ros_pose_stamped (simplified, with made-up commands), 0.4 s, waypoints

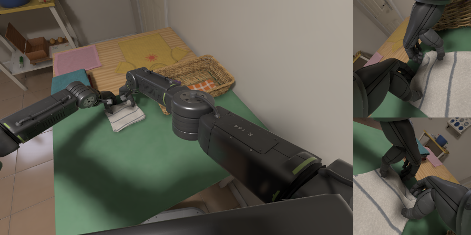R 628 143 813, -7 3 -100, 74 67 -3, 42, tips 13 12 104, 18 67 105, 3 66 105, -11 67 102, -24 69 92. L 606 213 814, -5 -7 -100, -99 14 4, 42, tips 13 -12 104, 18 -67 105, 3 -67 105, -11 -67 102, -23 -69 92. Base. Head -8 55. Camera 124 -8 1373, 57 -8 -82, -14 -99 0
right_pose: {position: {x: 0.6276, y: 0.1426, z: 0.8133}, orientation: {x: -0.407, y: -0.913, z: -0.001, w: 0.038}}
right_gripper: {position: 0.0419}
right_thumb: {thumb_x: 0.0133, thumb_y: 0.0122, thumb_z: 0.1042}
right_index: {index_x: 0.0179, index_y: 0.0670, index_z: 0.1051}
right_middle: {middle_x: 0.0033, middle_y: 0.0664, middle_z: 0.1049}
right_ring: {ring_x: -0.0109, ring_y: 0.0666, ring_z: 0.1024}
right_little: {little_x: -0.0236, little_y: 0.0688, little_z: 0.0920}
left_pose: {position: {x: 0.6061, y: 0.2127, z: 0.8136}, orientation: {x: 0.655, y: -0.754, z: 0.010, w: 0.040}}
left_gripper: {position: 0.0416}
left_thumb: {thumb_x: 0.0126, thumb_y: -0.0124, thumb_z: 0.1045}
left_index: {index_x: 0.0179, index_y: -0.0666, index_z: 0.1049}
left_middle: {middle_x: 0.0033, middle_y: -0.0666, middle_z: 0.1049}
left_ring: {ring_x: -0.0109, ring_y: -0.0666, ring_z: 0.1023}
left_little: {little_x: -0.0233, little_y: -0.0689, little_z: 0.0920}
base: {forward: 0.0000, left: 0.0000, turn_left: 0.000}
head: {pan: -0.139, tilt: 0.958}

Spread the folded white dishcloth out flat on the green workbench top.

right_pose: {position: {x: 0.6249, y: 0.1395, z: 0.8100}, orientation: {x: -0.407, y: -0.913, z: 0.000, w: 0.039}}
right_gripper: {position: 0.0311}
right_thumb: {thumb_x: 0.0122, thumb_y: 0.0172, thumb_z: 0.1042}
right_index: {index_x: 0.0179, index_y: 0.0599, index_z: 0.1051}
right_middle: {middle_x: 0.0033, middle_y: 0.0614, middle_z: 0.1049}
right_ring: {ring_x: -0.0109, ring_y: 0.0590, ring_z: 0.1025}
right_little: {little_x: -0.0231, little_y: 0.0630, little_z: 0.0920}
left_pose: {position: {x: 0.6022, y: 0.2130, z: 0.8108}, orientation: {x: 0.656, y: -0.754, z: 0.009, w: 0.041}}
left_gripper: {position: 0.0310}
left_thumb: {thumb_x: 0.0126, thumb_y: -0.0173, thumb_z: 0.1044}
left_index: {index_x: 0.0179, index_y: -0.0604, index_z: 0.1050}
left_middle: {middle_x: 0.0033, middle_y: -0.0606, middle_z: 0.1049}
left_ring: {ring_x: -0.0109, ring_y: -0.0595, ring_z: 0.1023}
left_little: {little_x: -0.0233, little_y: -0.0631, little_z: 0.0920}
base: {forward: 0.0000, left: -0.0001, turn_left: 0.000}
